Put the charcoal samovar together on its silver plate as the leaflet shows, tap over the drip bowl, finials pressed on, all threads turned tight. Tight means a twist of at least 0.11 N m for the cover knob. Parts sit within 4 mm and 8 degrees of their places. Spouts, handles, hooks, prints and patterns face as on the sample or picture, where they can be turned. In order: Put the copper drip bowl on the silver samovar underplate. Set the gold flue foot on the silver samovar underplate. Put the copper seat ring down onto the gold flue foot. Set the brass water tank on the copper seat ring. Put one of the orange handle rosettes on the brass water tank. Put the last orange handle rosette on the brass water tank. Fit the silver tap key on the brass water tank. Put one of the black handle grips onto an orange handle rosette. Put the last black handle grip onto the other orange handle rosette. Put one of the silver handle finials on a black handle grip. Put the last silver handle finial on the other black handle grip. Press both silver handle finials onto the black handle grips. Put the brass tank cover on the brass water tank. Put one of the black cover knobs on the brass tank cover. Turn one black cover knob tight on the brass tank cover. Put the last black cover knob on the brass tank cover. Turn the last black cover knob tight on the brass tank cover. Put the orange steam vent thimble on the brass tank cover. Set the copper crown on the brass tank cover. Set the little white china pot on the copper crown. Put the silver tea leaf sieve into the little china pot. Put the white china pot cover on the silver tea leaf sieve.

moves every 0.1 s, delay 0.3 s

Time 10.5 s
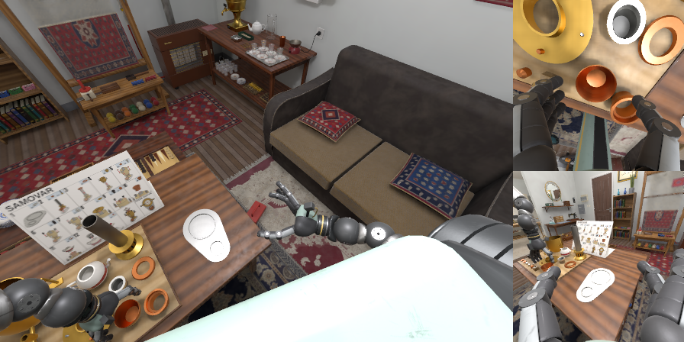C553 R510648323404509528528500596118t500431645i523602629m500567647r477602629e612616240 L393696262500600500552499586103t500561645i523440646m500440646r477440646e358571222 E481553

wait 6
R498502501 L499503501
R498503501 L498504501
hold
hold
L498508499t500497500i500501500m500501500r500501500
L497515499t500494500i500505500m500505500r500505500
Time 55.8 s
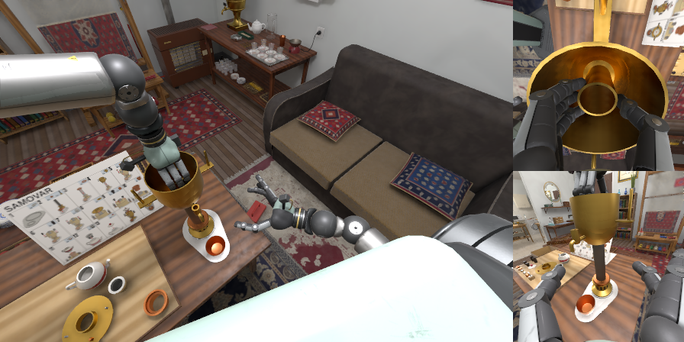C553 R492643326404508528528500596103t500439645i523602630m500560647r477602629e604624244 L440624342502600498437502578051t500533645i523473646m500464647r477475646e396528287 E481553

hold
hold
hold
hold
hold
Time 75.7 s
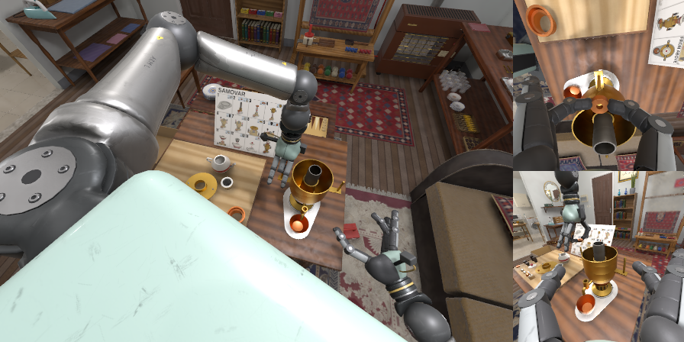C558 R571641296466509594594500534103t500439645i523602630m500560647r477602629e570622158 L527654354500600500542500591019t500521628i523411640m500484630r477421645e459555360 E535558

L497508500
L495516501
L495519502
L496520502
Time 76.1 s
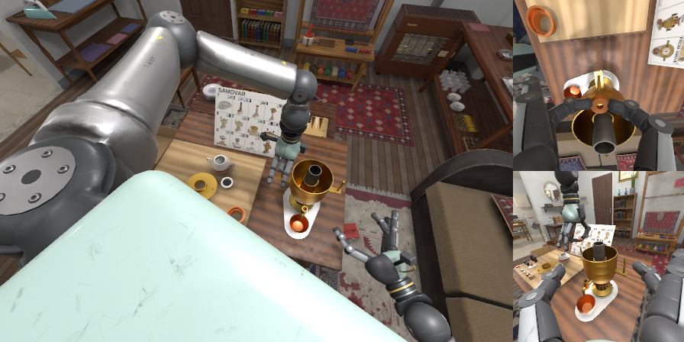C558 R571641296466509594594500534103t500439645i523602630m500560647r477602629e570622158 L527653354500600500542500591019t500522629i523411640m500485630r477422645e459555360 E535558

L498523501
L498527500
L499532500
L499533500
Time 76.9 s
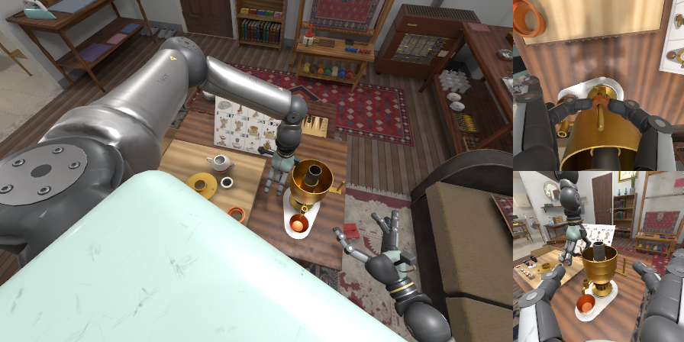C558 R571641296466509594594500534103t500439645i523602630m500560647r477602629e570622158 L525673355500600500542500591019t500522629i523411640m500485630r477422645e461566359 E535558

Le499498500
hold
Lt500496498m500507496
Lt500499499m500503499
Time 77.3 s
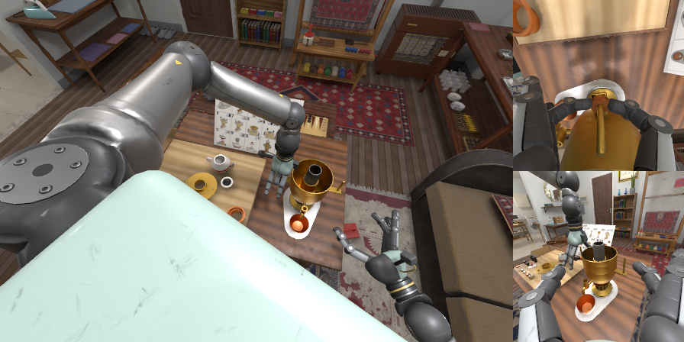C558 R571641296466509594594500534103t500439645i523602630m500560647r477602629e570622158 L525678355500600500542500591019t500522629i523411640m500485630r477422645e462568359 E535558

L499502500t500501500m500499500
hold
Lt500501500m500499500
Lt500501500m500499500
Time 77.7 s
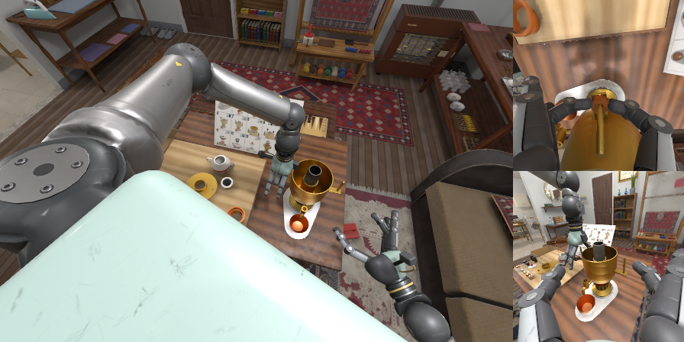C558 R571641296466509594594500534103t500439645i523602630m500560647r477602629e570622158 L525678355500600500542500591020t500522629i523411640m500485630r477422645e462568358 E535558

L499500501t500503500m500497500
L498494500t500507500i500496497m500492500r500492496
L495489500500499500500t500507500i500491494m500491500r500486492
L484490500500497500500t500504500r500486492
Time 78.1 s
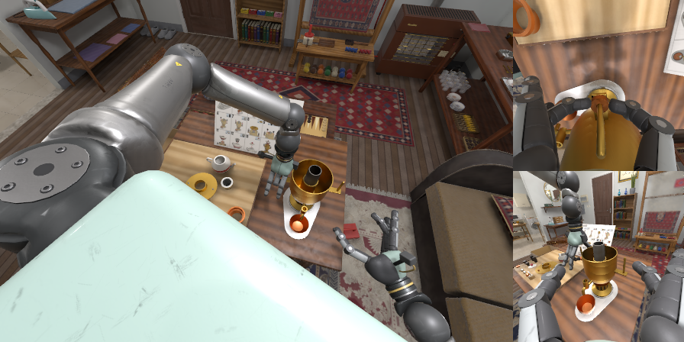C558 R571641296466509594594500534103t500439645i523602630m500560647r477602629e570622158 L525678355500600500542500591023t500523629i523411640m500483631r477422645e462568358 E535558

L472496500499495500500t500501500i500495496r500487492
L457504499499493500500i500493494r500490493
L445511498500491500500t500499500i500494495r500491493
L440514498500489500500r500494495
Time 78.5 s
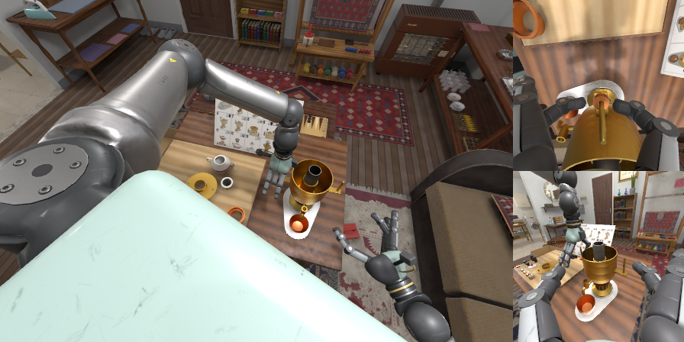C558 R571641296466509594594500534103t500439645i523602630m500560647r477602629e570622158 L522674355500600500540500592037t500529629i523405636m500474631r477411639e458566359 E535558

L438515498500489500500r500496497e445497489
R499501500 L438515498500489499500r500498498e445494485
L439515499500489499500
L437516498499489500500
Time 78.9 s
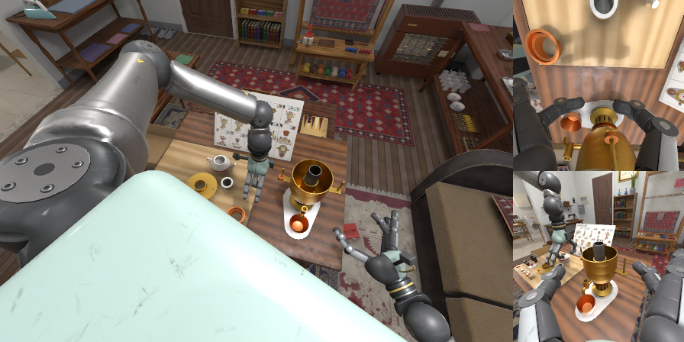C558 R571641296466509594594500534103t500439645i523602630m500560647r477602629e571622158 L500677354500600500528500596038t500529629i523398630m500473631r477400631e438567357 E535558

L436516498499489500500r500496497
L439515499500489500500r500496496
L437515499500489500500
L438515500500489500500r500496497
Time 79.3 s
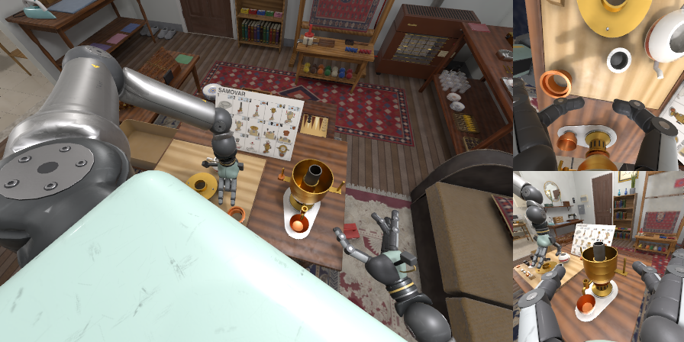C558 R571641296466509594594500534103t500439645i523602630m500560647r477602629e571622158 L472683353500600500511500599037t500528629i523398630m500473631r477401632e415565349 E535558

L439516500500489500500
L438516499500489500500r500497497
L439515500500489499500r500499499
L437516500500489500500
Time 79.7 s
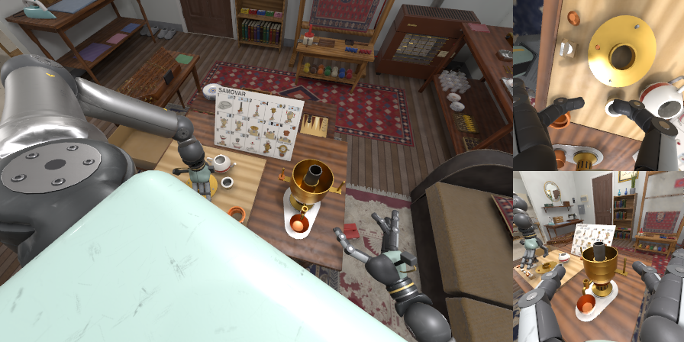C558 R571641296466509594594499534103t500439645i523602630m500560647r477602629e571622158 L445689353500600500494500600037t500528629i523398630m500473631r477400632e397563337 E535558

L438516500501489500500
L439515500500489500500
L438515500500489500500
L439515500500489500500
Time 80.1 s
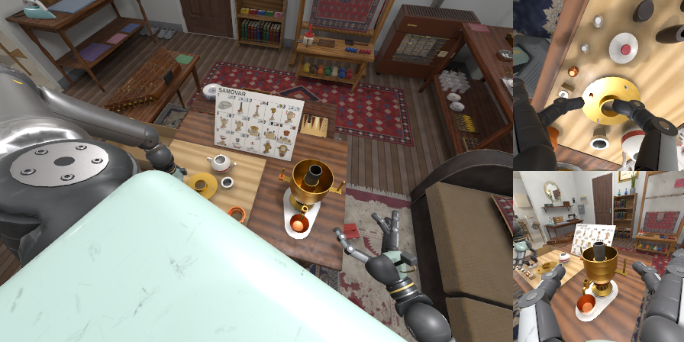C558 R571641296466509594594499534103t500439645i523602630m500560647r477602629e571622158 L417695352500600500477500597037t500528629i523398630m500473631r477397629e388560328 E535558

L439515500500490500500
L450513501500492500500
L459511500500493501500
L472508500500495501500
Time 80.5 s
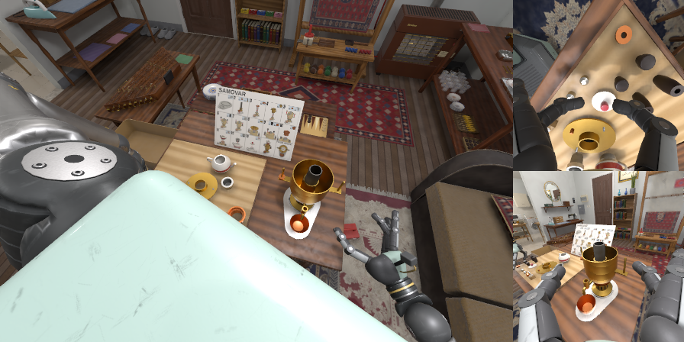C558 R571641296466509594594499534103t500439645i523602630m500560647r477602629e571622158 L390701351500600500461500592037t500528629i523398630m500473631r477397629e386559325 E535558

L482505500500497500500
L492504501500498500500
L497503501
hold
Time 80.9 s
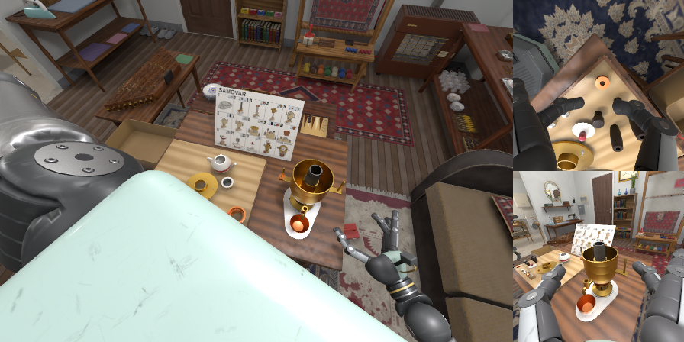C558 R571641296466509594594499534103t500439645i523602630m500560647r477602629e571622158 L372705351500600500452500587037t500528629i523398630m500473631r477397629e388563327 E535558

hold
hold
hold
hold
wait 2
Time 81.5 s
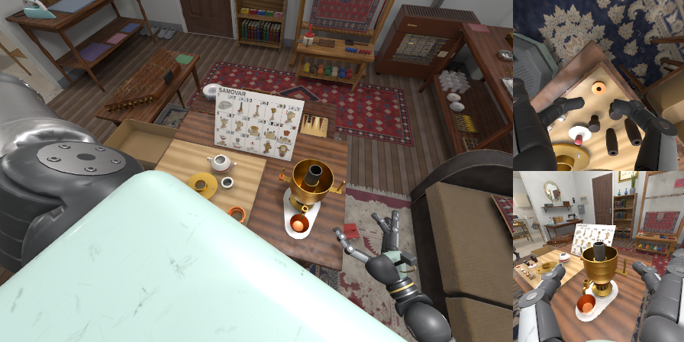C558 R571641296466509594594499534103t500439645i523602630m500560647r477602629e571622158 L370705351500600500450500587037t500528629i523398630m500473631r477397629e388564327 E535558

hold
hold
L500504501
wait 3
L499508501
L499515501
L500522501
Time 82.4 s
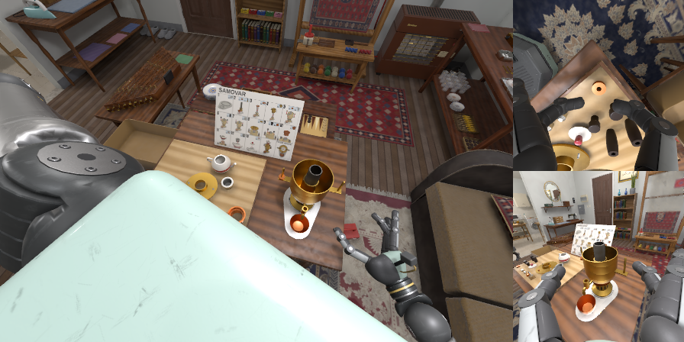C558 R571641296466509594594499534103t500439645i523602630m500560647r477602629e571622158 L370706351500600500450500587037t500528629i523398630m500473631r477397629e389564327 E535558

L499526501e507518502
L500522501e503516499
L499514501
L500508502
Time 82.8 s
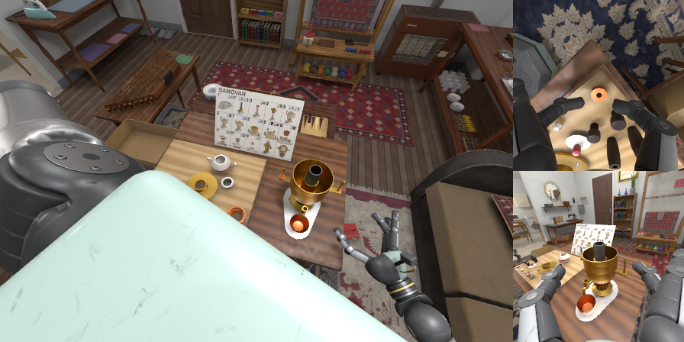C558 R571641296466509594594499534103t500439645i523602630m500560647r477602629e571622158 L370712351500600500450500587037t500528629i523398630m500473631r477397629e392570329 E535558

hold
hold
hold
Lt500497501m500503500
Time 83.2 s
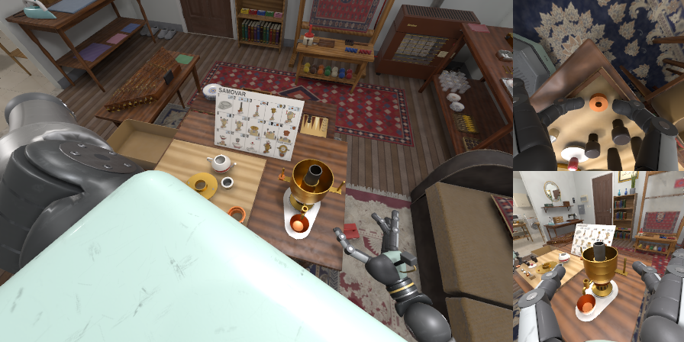C558 R571641296466509594594499534103t500439645i523602630m500560647r477602629e571622158 L369717351500600500450500587037t500528628i523398630m500473631r477397629e394576330 E535558

Lt500494501m500507500
Lt500490501m500510500
Lt500490500m500511500
Lt500491500m500505500
Lt500503499m500501499
Lt500502498i500502502m500505497r500504503
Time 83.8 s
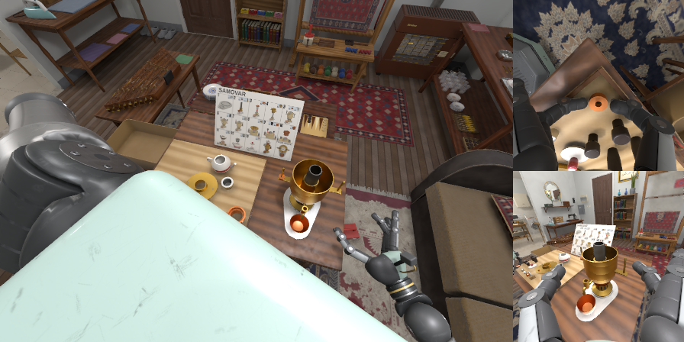C558 R571641296466509594594500534103t500439645i523602630m500560647r477602629e571622158 L370717351500600500450499587027t500523629i523398630m500479630r477397629e394576329 E535558

Lt500500497i500506505m500509495r500506505
L500501501t500498498r500506505
L499495501t500495499i500506505m500509497r500506505
L501483501t500496499i500506505m500505499r500506505
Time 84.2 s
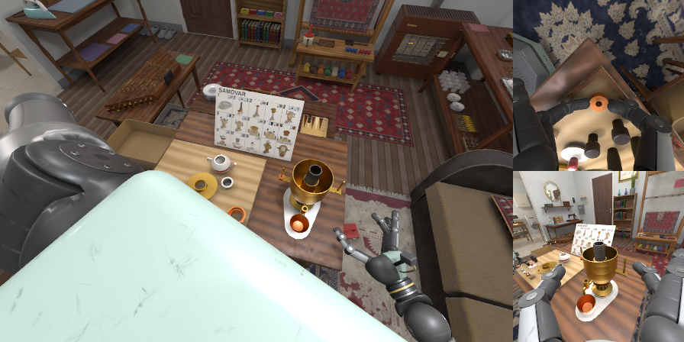C558 R571641296466509594594499534103t500439645i523602630m500560647r477602629e571622158 L370717351500600500450500587023t500522629i523398630m500481630r477398630e394576329 E535558

L505470501500499500500t500497500i500506505m500503500r500507505
L513459500500496500500i500503502r500507504
L526454499500493500500r500504502
L539458498500490500500t500497499m500504498r500504502
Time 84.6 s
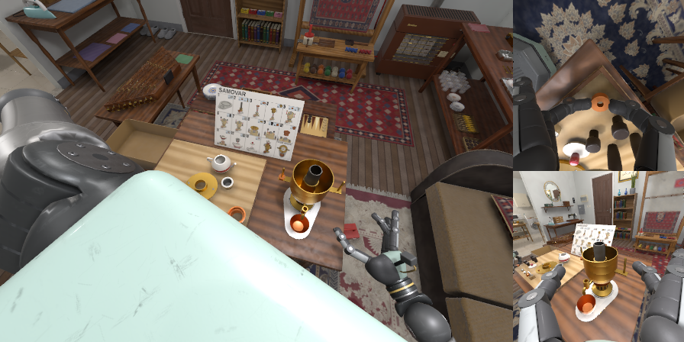C558 R571641296466509594594499534103t500439645i523602630m500560647r477602629e571622158 L370713350500600500450500587021t500523628i523405636m500484630r477405636e392572329 E535558

L550469498499487499500m500505497r500505503
L555479499499485499500t500496498i500498499m500506497r500506504
L558482499499484500500t500495498i500499499m500507497r500506503
L557484498499484500500m500508497r500505502
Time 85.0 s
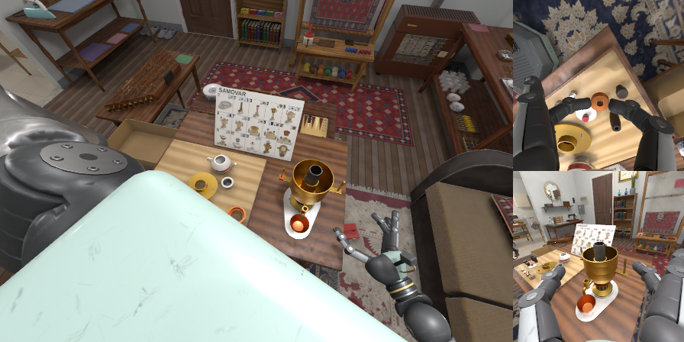C558 R571641296466508594594499534103t500439645i523602630m500560647r477602629e571622158 L381694350499600501441499581022t500523629i523411640m500483631r477412640e382553320 E535558

L557484498499484500500t500494497m500509496
L558484498499484500500i500504502r500502501
L559484499499484500500t500493498i500505503m500509496r500502501
L556484499499484500500i500505503
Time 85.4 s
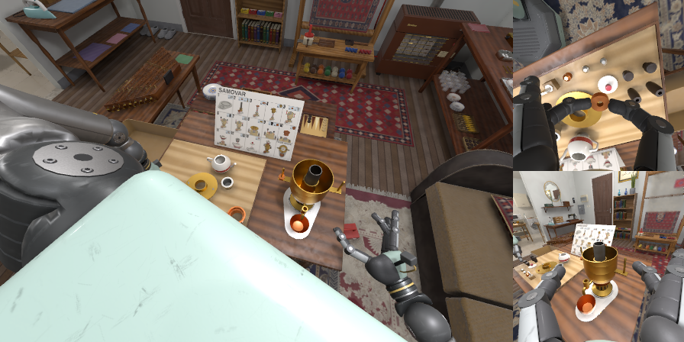C558 R571641296466509594594500534103t500439645i523602630m500560647r477602629e571622158 L405684349500600500424499565021t500522629i523411640m500484630r477419644e381550318 E535558

L558483498500484499500i500505502m500510496
L557484498500484500500
L558484498499484500500t500494497i500503501m500510495
L557484499499484500500i500504502
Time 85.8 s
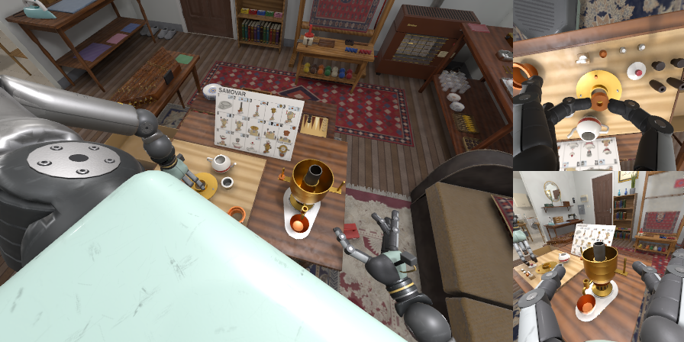C558 R571641296466509594594499534103t500439645i523602630m500560647r477602629e571622158 L431676348500600500410500544020t500522629i523415642m500483631r477422645e384553323 E535558

L556484499499484500500
L556484498499484500500e540513532
L556484498499484500500e546510532
L557483498500484500500e553500533
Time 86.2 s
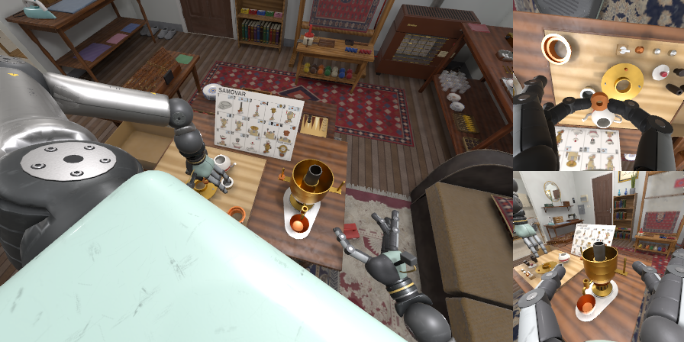C558 R571641296466509594594500534103t500439645i523602630m500560647r477602629e571622158 L457668346500600501402500522020t500521629i523420644m500483631r477422645e394561334 E535558

L558484498500483500500e559488533
L557484499499483500500e562478529
L556483498499484500500e565468524
L557482498500484500500e567462519
